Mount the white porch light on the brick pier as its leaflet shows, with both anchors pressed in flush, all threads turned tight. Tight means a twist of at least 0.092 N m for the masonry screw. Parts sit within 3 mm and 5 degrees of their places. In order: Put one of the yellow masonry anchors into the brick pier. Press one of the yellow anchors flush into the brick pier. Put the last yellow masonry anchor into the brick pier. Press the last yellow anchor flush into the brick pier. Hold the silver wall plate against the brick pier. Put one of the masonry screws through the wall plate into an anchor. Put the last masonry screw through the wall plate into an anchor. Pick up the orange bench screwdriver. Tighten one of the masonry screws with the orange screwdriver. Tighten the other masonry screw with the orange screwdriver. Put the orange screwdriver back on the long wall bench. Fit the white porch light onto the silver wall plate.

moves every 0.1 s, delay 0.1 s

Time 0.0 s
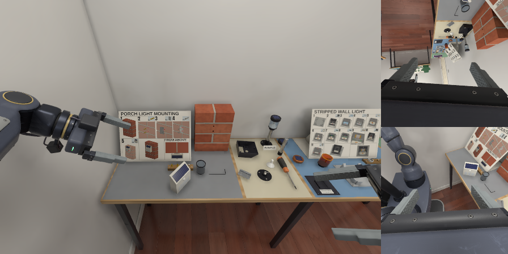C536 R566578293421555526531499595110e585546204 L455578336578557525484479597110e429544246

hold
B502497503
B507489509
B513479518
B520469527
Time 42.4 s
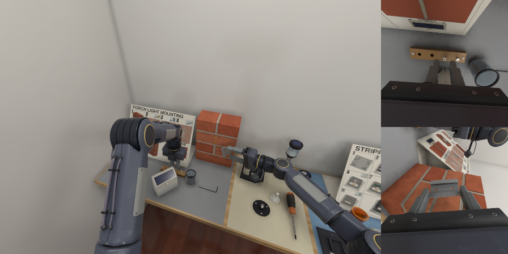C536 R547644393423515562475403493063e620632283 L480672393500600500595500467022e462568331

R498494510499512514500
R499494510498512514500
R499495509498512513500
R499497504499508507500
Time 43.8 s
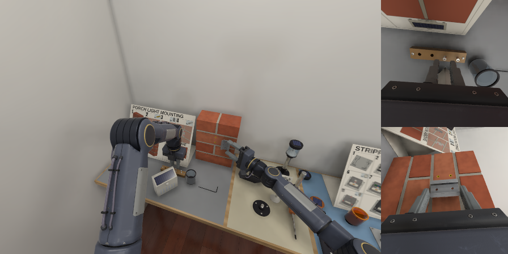C536 R546642399437500578500400499063e618642283 L480672393500600500595500467022e463568331

R479498510500499501500
R475499512
R477499512
R483499511
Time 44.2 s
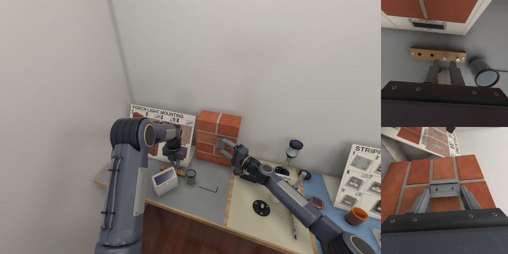C536 R538641403436499577500400500063e611642290 L480672393500600500595500467022e463568331

R489499509499500500500
R496499505
hold
R500499499
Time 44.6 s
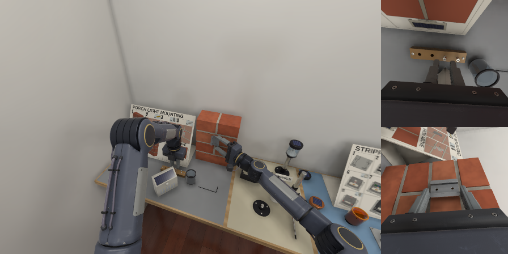C536 R534641407437500577500400501063e609641293 L480672393500600500595500467022e463568331

hold
hold
R500499500501500499500
R501499501
R501499502
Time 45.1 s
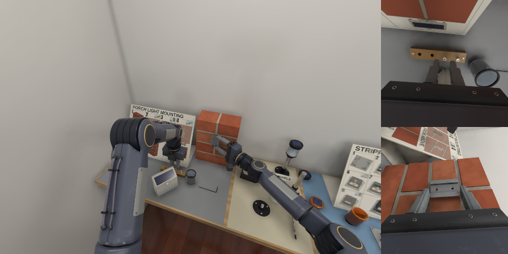C536 R534641408437500577499400500063e608641293 L480672393500600500595500467022e463568331

R501499502
hold
hold
L500507499
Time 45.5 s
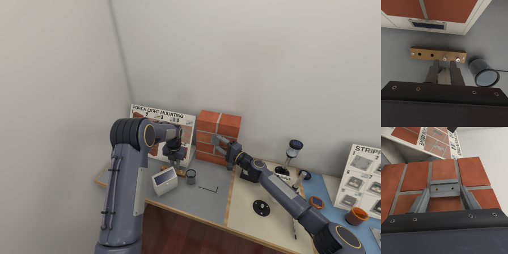C536 R534641408436500577499400500063e608641293 L480672393500600500595500467022e463568331

L500515500500501499500
L500517500
L500513499
L500507499
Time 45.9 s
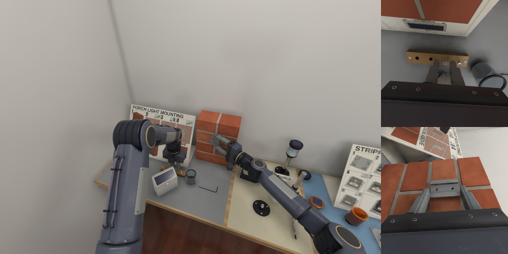C536 R534641408436500577499400500063e608641293 L480678393500600500594499467022e463571333

hold
hold
L500499499500500500478
hold
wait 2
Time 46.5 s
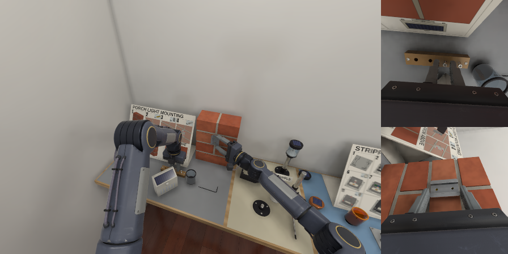C536 R534641408436500577499400500063e608641293 L480679393500600499594499467018e463572334

hold
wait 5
L501499498
hold
hold
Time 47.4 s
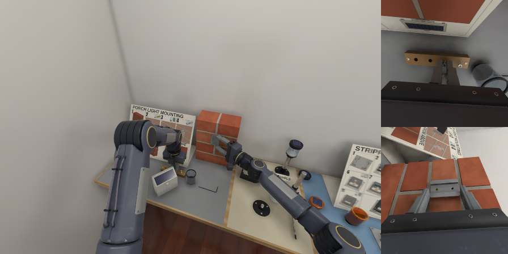C536 R534641408436500577499400500063e608641293 L480679393500600500594500467008e463572333

hold
L500489499
L501479499501500500500
L503476499503502498500
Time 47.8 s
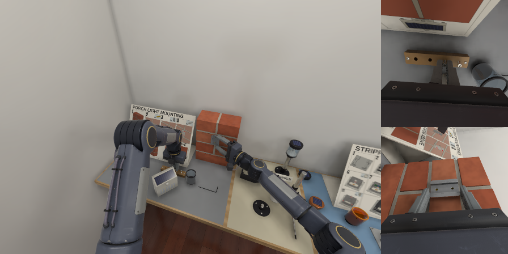C536 R534641408436500577499400500063e608641293 L480676393500600500594499467008e463569332

L505479499505505496500
L509481499509508494500
L512483499511510493500
L513484499512511493500
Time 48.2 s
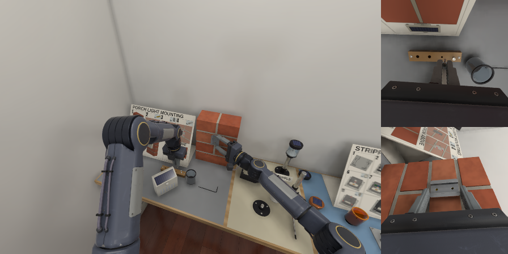C536 R534641408436500577499400500063e608641294 L483667393508599510591497458008e458562326

L514485499513511493500
L515486498514511492500
L515487498514510493500
L516486498514510494500
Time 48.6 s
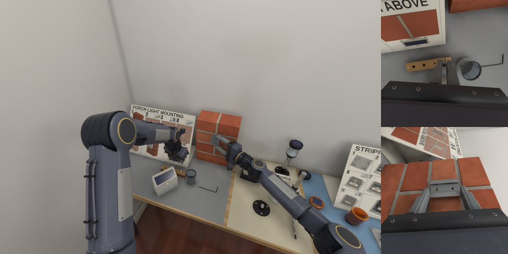C536 R534641408436500577499400500063e608641294 L489661393521594527582498443008e451557320

L517487498514509494500
L518488497515509494500
L518488497516508495500
L517488498517507495500
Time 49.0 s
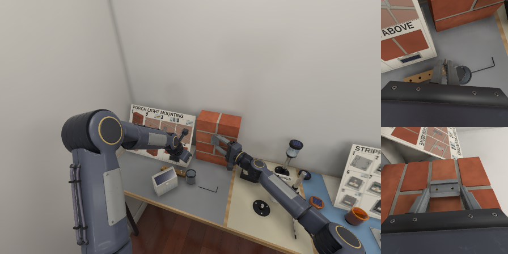C536 R534641408436500577499400500063e608641294 L497656392534584543573505432008e447554316

L518488498517507496500
L518489497517506497500
L518488498518505497500
L517488498518504497500
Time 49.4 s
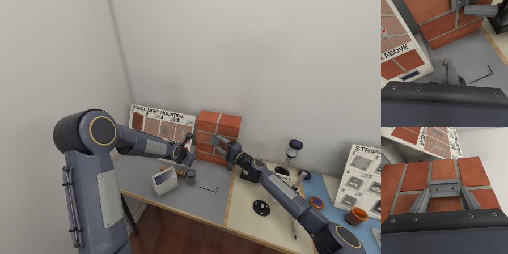C536 R534641409436500577499400500063e608641294 L505651392543568559567520429008e448553314

L517489499518503498500
L518489499518502499500
L518490500518500499500
L517489500518499500500
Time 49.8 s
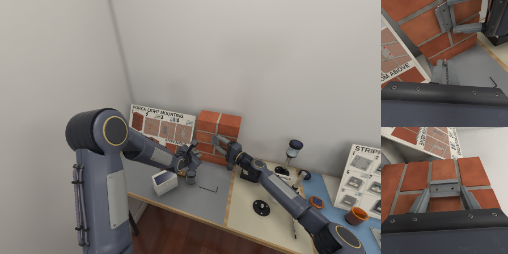C536 R534641409436500577499400500063e608641294 L512646392547549573565537434008e457553316

L516489501518499501500
L516489502519498501500
L516490503519496502500
L516490504518495503500
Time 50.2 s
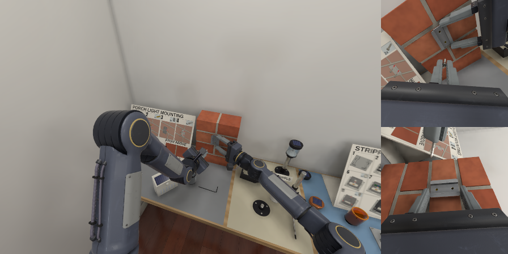C536 R534641409436500577499400500063e608641294 L520642393545528585566554448008e469556319

L515490506517494503500
L513491508517494502500
L513491509516494503500
L511494511510495502500
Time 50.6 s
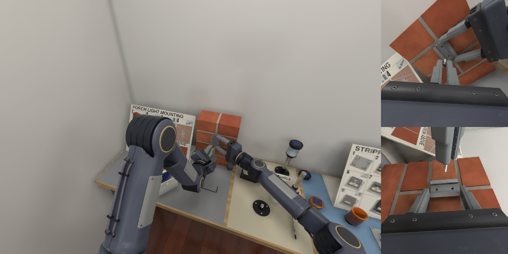C536 R534641408436500577499400500063e608641294 L526638396536507593567568469008e482563322

L508496513505497501500
L504498509
hold
hold
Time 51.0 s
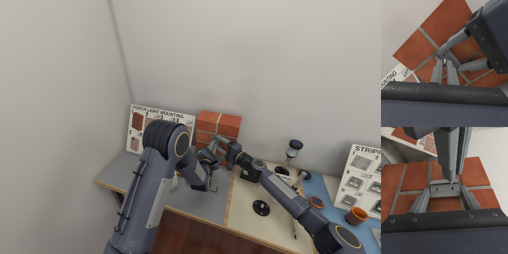C536 R534641408436500577499400500063e608641294 L529637400533501595566571477008e485565323

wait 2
L500498502
L501497505
L501497506501500500500
L501497506
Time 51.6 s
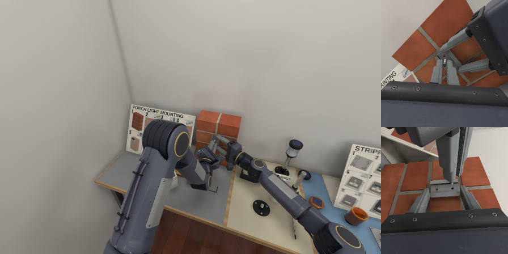C536 R534641408436500577499400500063e608641294 L529637402533501595566571477008e485566324

hold
hold
L500499499
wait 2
L501499502
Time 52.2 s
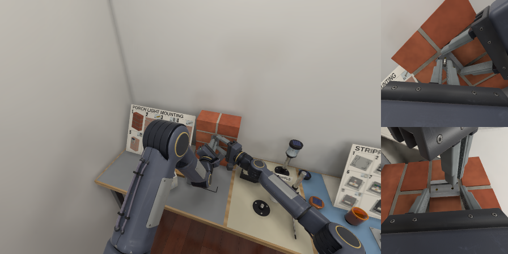C536 R534641408436500577499400500063e608641294 L530636403533500595566571477008e485566324

L502500505
L502500506
L501499505
hold
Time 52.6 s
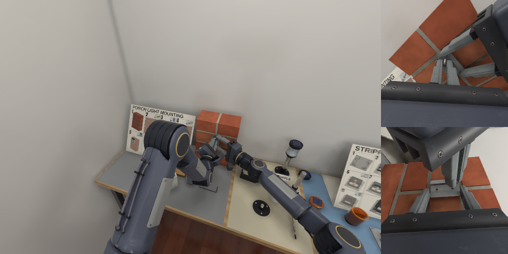C536 R534641408436500577499400500063e608641294 L530636406533500594566571477008e486567324

L500499500
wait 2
L501500503503499498500
L503500505505498497500
L503500507504498498500
